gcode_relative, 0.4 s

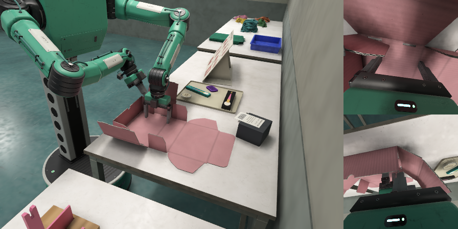R 463 79 892, 58 13 -81, -22 98 0, 0. L 556 47 815, 0 0 -100, 98 22 0, 103. Base. Camera 1130 -715 1422, -46 72 -52, 82 57 5

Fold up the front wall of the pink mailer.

T1 G91 G1 X0.6 Y-0.3 Z-0.3
T2 G91 G1 X14.5 Y5.7 Z29.2
